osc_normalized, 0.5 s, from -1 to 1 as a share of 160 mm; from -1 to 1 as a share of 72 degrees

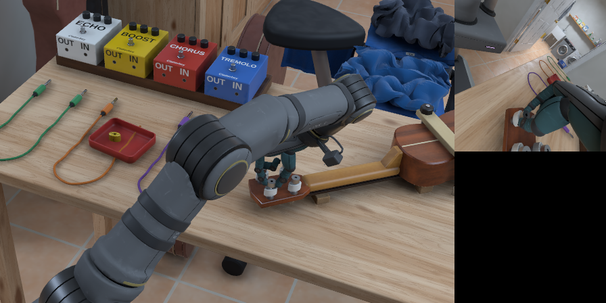R 485 5 77, 0 0 -100, -43 90 0, 2, tips 12 28 104, 13 50 105, 6 36 59. Base. Camera -300 -484 878, 62 47 -63, 63 -77 5

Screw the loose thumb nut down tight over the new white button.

[0.000, 0.002, 0.000, -0.006, 0.003, -0.815, 1.00, 0.000, 0.000, 0.000, 0.000, 0.000, 0.000, 0.002, 0.001, -0.016, 0.000, 0.000, 0.000]
